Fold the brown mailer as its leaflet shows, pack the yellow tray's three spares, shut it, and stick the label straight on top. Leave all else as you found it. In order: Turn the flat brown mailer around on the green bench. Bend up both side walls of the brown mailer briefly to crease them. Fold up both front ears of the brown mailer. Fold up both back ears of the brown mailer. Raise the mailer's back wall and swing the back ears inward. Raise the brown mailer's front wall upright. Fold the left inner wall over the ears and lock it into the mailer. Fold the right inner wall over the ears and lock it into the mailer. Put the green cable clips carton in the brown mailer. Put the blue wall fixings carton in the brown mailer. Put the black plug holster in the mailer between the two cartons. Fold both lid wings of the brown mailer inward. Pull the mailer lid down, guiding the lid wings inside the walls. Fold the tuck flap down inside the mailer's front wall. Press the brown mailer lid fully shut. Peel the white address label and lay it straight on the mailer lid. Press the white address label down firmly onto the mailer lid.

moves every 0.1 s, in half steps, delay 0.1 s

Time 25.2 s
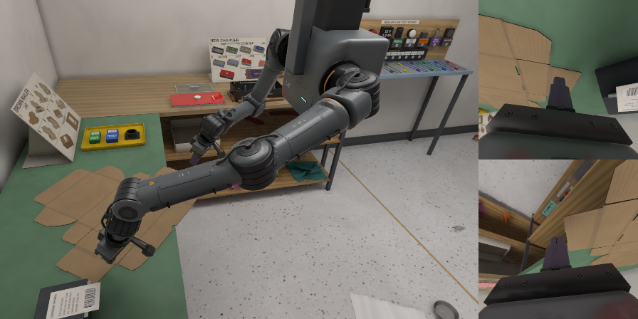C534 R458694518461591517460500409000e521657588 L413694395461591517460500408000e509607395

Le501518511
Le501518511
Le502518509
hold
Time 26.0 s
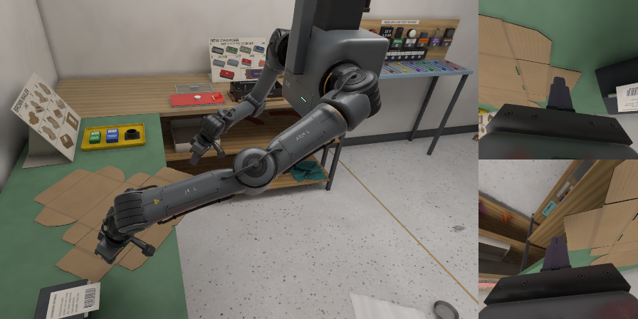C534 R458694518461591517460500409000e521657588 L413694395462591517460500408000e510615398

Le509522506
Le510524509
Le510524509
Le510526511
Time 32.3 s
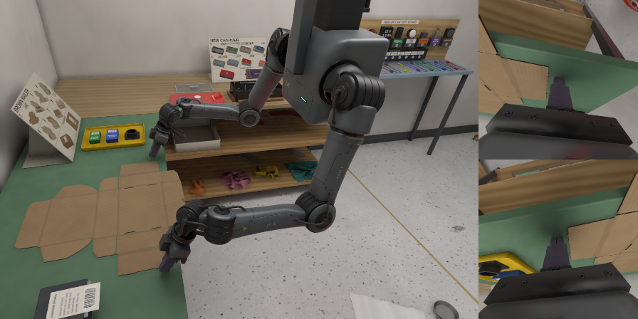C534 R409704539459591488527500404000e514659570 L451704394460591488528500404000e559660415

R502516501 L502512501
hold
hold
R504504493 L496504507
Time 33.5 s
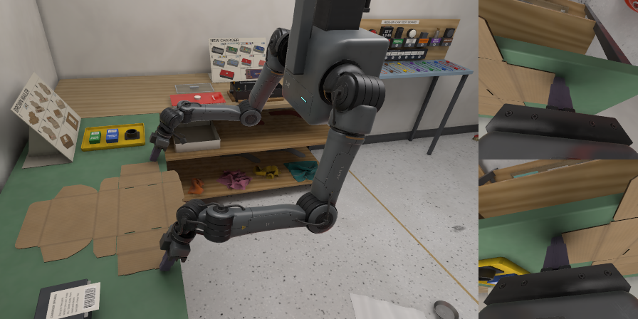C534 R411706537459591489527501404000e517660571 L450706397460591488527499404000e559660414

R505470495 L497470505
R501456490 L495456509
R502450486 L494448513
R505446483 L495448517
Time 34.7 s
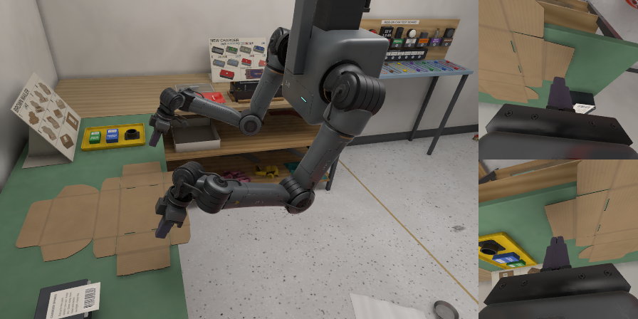C534 R414680530459591489526500403000e515659546 L448680405460591489526500404000e546660435

R559514520504500486500 L561514512504500486500
R558540499503500488500 L550540530503500488500
R539558477504500493500 L523558539502500492500
R517568459 L494568544
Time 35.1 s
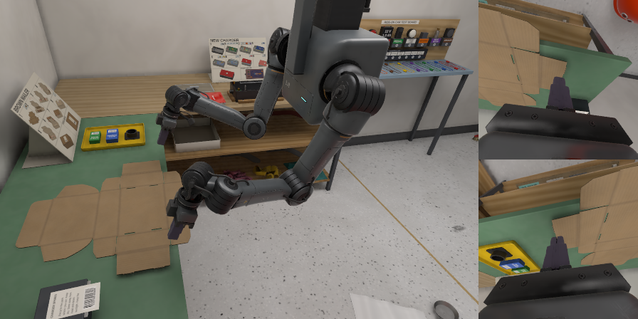C534 R425685531466594490526500403000e523662545 L458685408466594491526500404000e551662441

R507572452 L481572547
R506560462 L484560535
R504538476498500499500 L492540523
R501518488 L495518511
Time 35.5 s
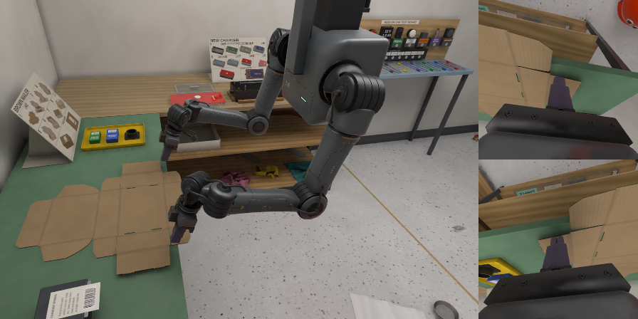C534 R426697523467594492526501403000e523663557 L455697416467594490527499404000e557663430

hold
L499500502
hold
hold
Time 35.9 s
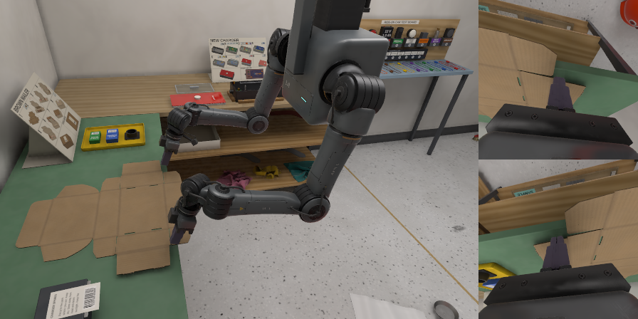C534 R427700522467594491526500404000e523663559 L455700418467594491526500404000e557663428

hold
R500514492 L497514495
R499528487500502500500 L496528493500502500500
R501530490 L497528495e502494469
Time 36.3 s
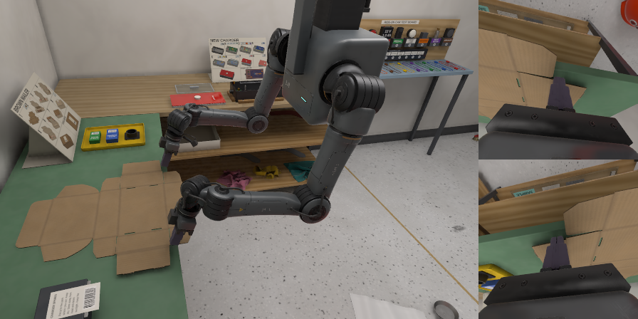C534 R427702521467594491526500403000e522663560 L454702417467594491526500403000e558662427

R501522496 L499522502
R501514496 L498514506
R503506495 L498508508
R502500492 L498502506
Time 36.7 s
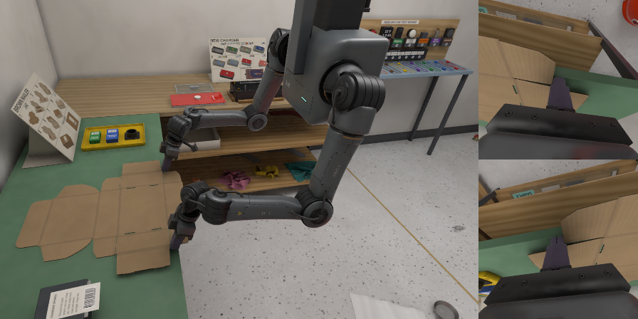C534 R427706519467594491525500403000e521662565 L454706418467594491526500403000e558661421

R502500492 L498500508
hold
R502496494 L498498508
R502486494 L498488508
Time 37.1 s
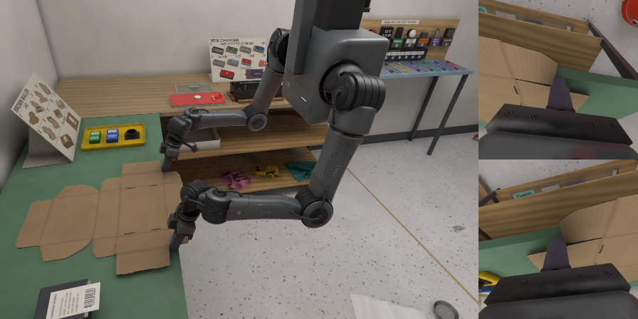C534 R427706519467594492525500403000e521662565 L454706418467594491526499403000e558661421

R502476492 L497474510
R503466488 L496464514
R505460483 L494460515
R504460476 L492460521
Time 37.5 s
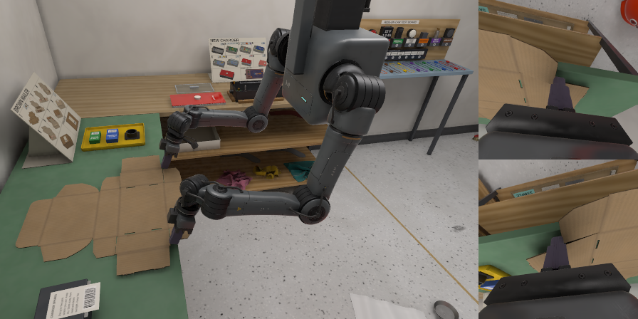C534 R427699518467594492525501403000e522662559 L454699419467594491526499403000e556662427

R506464477 L494462523
R503474490 L497474510
R498490508 L502490492
R494516521 L506518479
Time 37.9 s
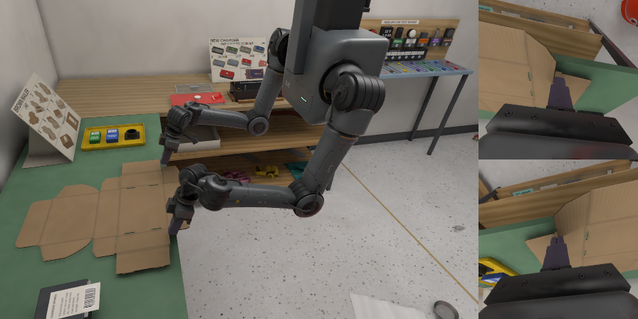C534 R428694516467594491525500403000e522662554 L453694421467594491526500403000e554662433

R493542525 L507542475
R495554517e490498553 L505552483
R500552508e487496550 L502550492
R499532502 L500532500
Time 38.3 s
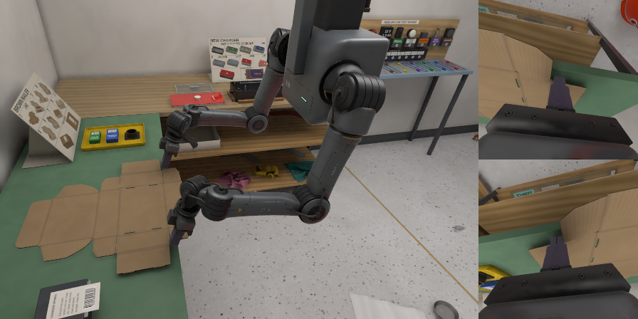C534 R427704520467594492525500403000e521662564 L454704417467594491526500403000e558662424

R502510494 L500510506
R504488486 L497490512
R505474483 L496474515
R504460476 L492460523
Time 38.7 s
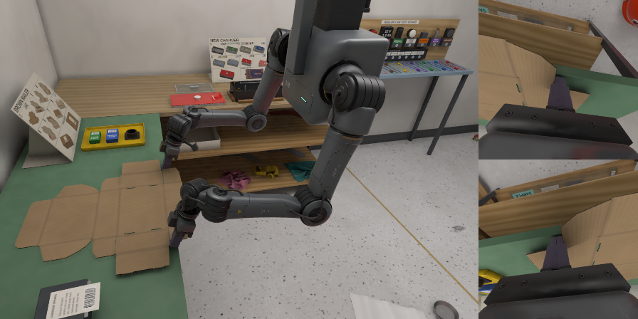C534 R427703518467594492525500403000e521662562 L454703419467594491526500403000e557662425

R507454467 L491454533
R511454457 L488454544
R514462448 L486464552
R517478438 L483478562
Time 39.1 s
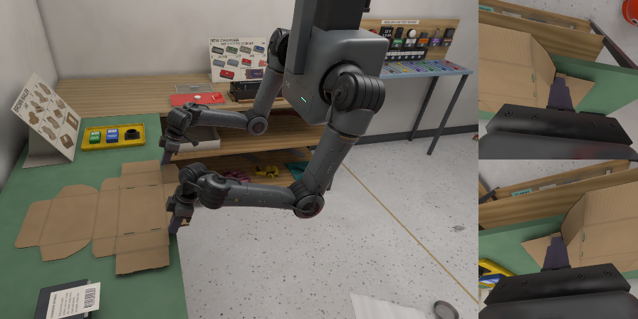C534 R429693509467594491526500403000e521662553 L451693427467594491526500403000e553662433

R517492436 L482492566
R518506434 L482504566
R517518436 L483518562
R514536446 L486536554
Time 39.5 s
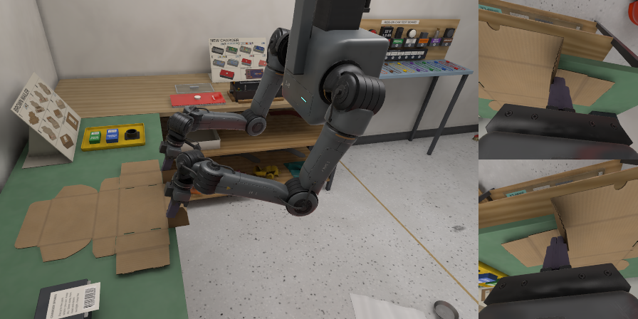C534 R433694495467594492525500403000e517661553 L448694442467594491526500403000e549661431

R511548457 L488548544
R509548473 L495548528
R506538487 L498538514e492492477
R503522495 L501522504
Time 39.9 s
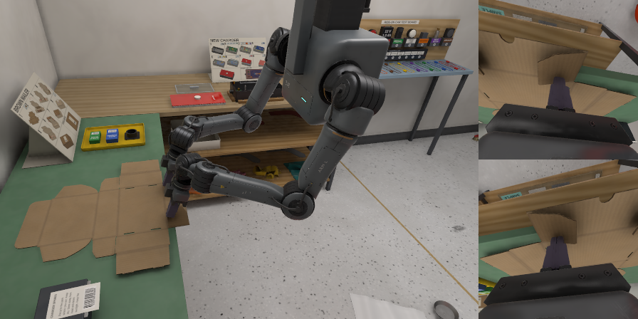C534 R435703489467594492525500403000e513659557 L446703448467594491526500403000e547659425

hold
R500504500 L500504500
hold
hold
R499488502 L501488498
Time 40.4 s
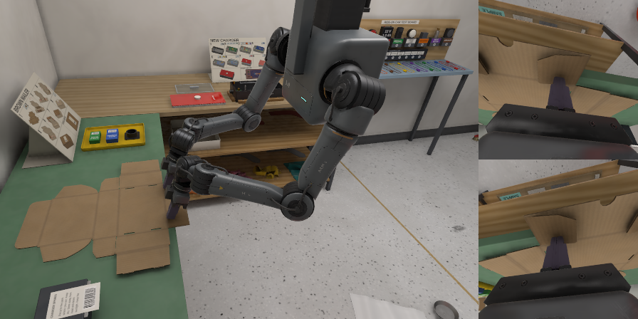C534 R435704488467594491525500403000e513659557 L446704448467594491526500403000e547659425

R498472508 L502470492
R494452521 L504452478
R490444539 L510444461
R486454560 L518456441
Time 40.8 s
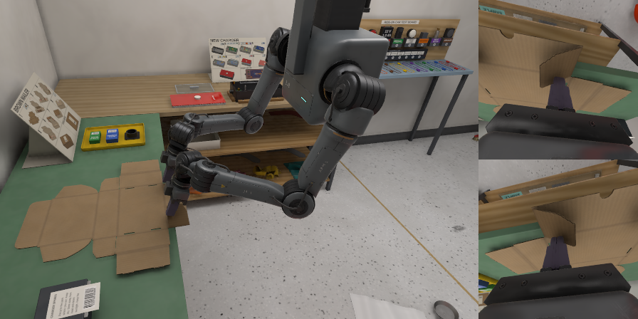C534 R434695493467594491526500403000e517661553 L447695444467594492525500403000e548660431

R482474576 L520472425
R462486566499500504500 L500486423499500502500
R436494547498500506500 L469494430498500506500
R410498526499500510500 L435498435495498509500
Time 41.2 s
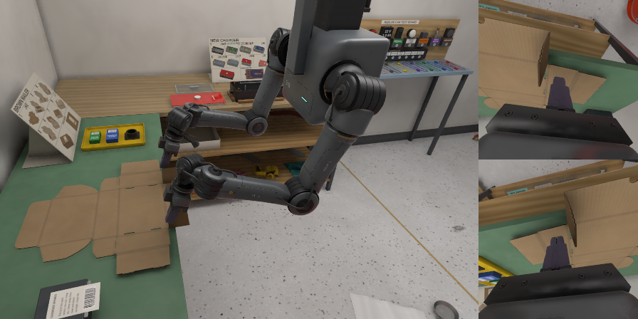C534 R425691507465593490526499403000e517661553 L447691428465593492525501403000e549661431

R398500510499500512500e419468540 L417500438495498511500
R395502505497500512500e414460535 L412502443497500512500
R397506506497500510500 L411506445497500510500
R398512502497500510500 L413512448497500510500
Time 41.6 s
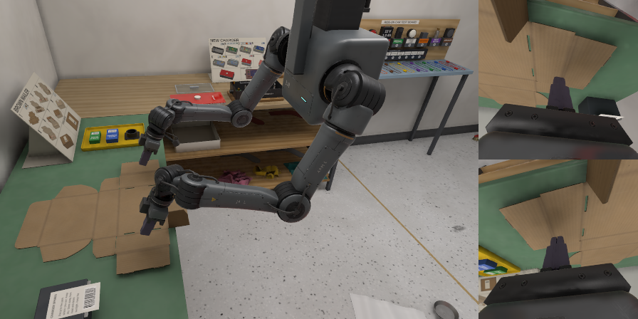C534 R403692509458590489526500403000e499653560 L428692415458590488526500403000e537652417

R399518498496500507500 L413518452498500508500
R406526494 L416526457
R415530492499500502500 L421530464
R436524493 L440524476
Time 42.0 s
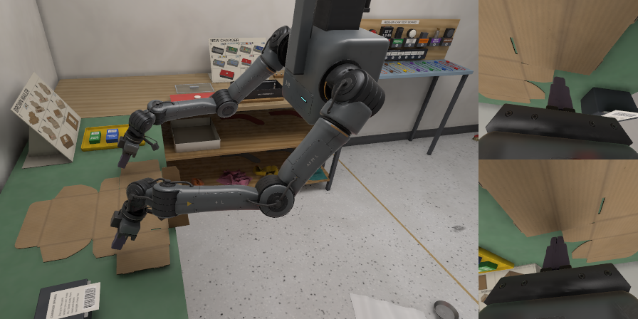C534 R382697508455589488526500403000e484641557 L409697405456589488526500403000e522640412

R462516496 L462516486
R486510498 L485512494
L498504499499500502500
R500502500
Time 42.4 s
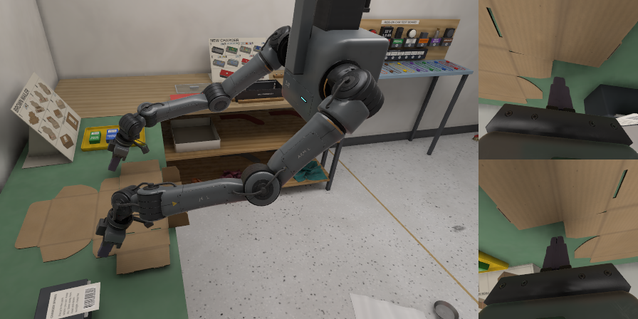C534 R377699507455588488526500403000e480636553 L404699403455588488526500403000e517635413

hold
hold
hold
hold
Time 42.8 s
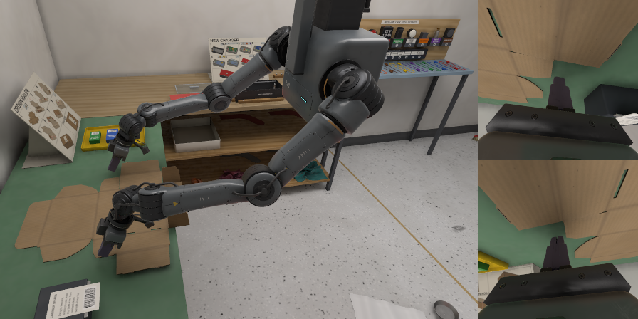C534 R376699507455588488526500403000e480636553 L404699403455588488526500403000e517636413

R499516498 L497516503
R495530497 L494530507
R497530497 L497530505
R499522496 L499524504
